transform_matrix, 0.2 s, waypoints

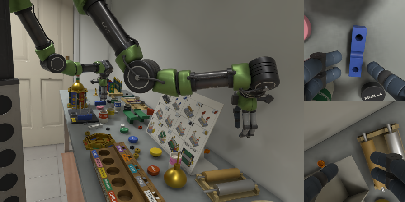R 381 -736 198, 24 -3 -97, -77 -61 -17, 41, tips 0 -30 145, 12 28 147, -12 29 147. L 625 227 54, 0 0 -100, 45 89 0, 32, tips 0 25 146, 12 -24 146, -12 -24 146. Base. Camera -379 -850 456, 81 53 -26, 57 -82 10
right matrix: 0.593 -0.770 0.235 0.381 -0.788 -0.615 -0.025 -0.736 0.164 -0.170 -0.972 0.198; gripper: 0.041; thumb: 0.000 -0.030 0.145; index: 0.012 0.028 0.147; middle: -0.012 0.029 0.147
left matrix: -0.894 0.448 -0.002 0.625 0.448 0.894 -0.002 0.227 0.001 -0.002 -1.000 0.054; gripper: 0.032; thumb: 0.000 0.025 0.146; index: 0.012 -0.024 0.146; middle: -0.012 -0.024 0.146
base: 0.000 0.000 0.000

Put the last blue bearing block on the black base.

right matrix: 0.713 -0.693 0.106 0.343 -0.700 -0.713 0.048 -0.727 0.042 -0.109 -0.993 0.136; index: 0.012 0.029 0.147
left matrix: -0.894 0.448 -0.002 0.625 0.448 0.894 -0.003 0.227 0.001 -0.003 -1.000 0.053
